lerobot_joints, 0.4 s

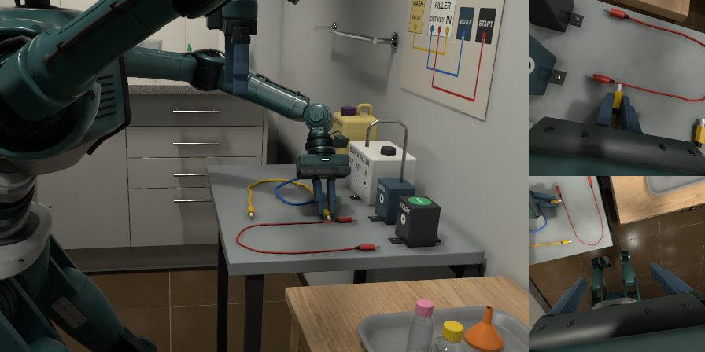R joints 126 36 -90 112 -54 98 -101, 336 -107 328, 0 0 -100, 0 -100 0, 110. L joints 82 31 -101 66 118 -58 -65, 567 110 17, 0 -50 -86, -100 -1 0, 15. Torso joints 371. Base. Camera 229 -967 452, 17 94 -31, 98 -17 4
{"right_j1.pos": 126.3, "right_j2.pos": 35.8, "right_j3.pos": -89.9, "right_j4.pos": 111.9, "right_j5.pos": -54.5, "right_j6.pos": 98.1, "right_j7.pos": -101.2, "right_grip.pos": 100, "left_j1.pos": 81.7, "left_j2.pos": 30.5, "left_j3.pos": -100.7, "left_j4.pos": 66.2, "left_j5.pos": 118.0, "left_j6.pos": -57.8, "left_j7.pos": -65.2, "left_grip.pos": 13, "t1.pos": 371.0, "forward.pos": 0.0, "left.pos": 0.0, "turn_left.pos": 0.0}

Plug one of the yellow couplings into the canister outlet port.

{"right_j1.pos": 126.3, "right_j2.pos": 35.8, "right_j3.pos": -89.9, "right_j4.pos": 111.9, "right_j5.pos": -54.4, "right_j6.pos": 98.1, "right_j7.pos": -101.2, "right_grip.pos": 100, "left_j1.pos": 83.0, "left_j2.pos": 33.5, "left_j3.pos": -99.8, "left_j4.pos": 68.0, "left_j5.pos": 118.2, "left_j6.pos": -59.6, "left_j7.pos": -65.4, "left_grip.pos": 0, "t1.pos": 371.0, "forward.pos": 0.0, "left.pos": 0.0, "turn_left.pos": 0.0}
